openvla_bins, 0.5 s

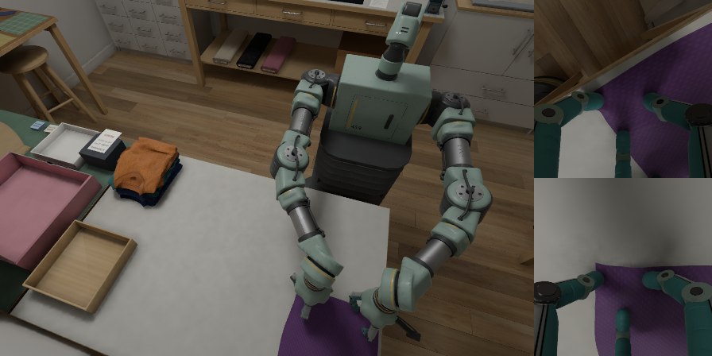R 117 346 795, -2 64 77, 67 58 -46, 50, tips 0 -33 147, 28 17 147, -29 17 146. L 276 386 765, -2 64 77, -30 73 -61, 51, tips 0 34 147, 29 -17 146, -29 -16 146. Base. Camera 863, 0 -59 -81

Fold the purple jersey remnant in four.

134 110 141 134 130 126 97 128 128 128 129 128 128 128 128 128 135 111 142 135 130 126 94 128 128 128 128 129 128 129 127 128 128 128 128
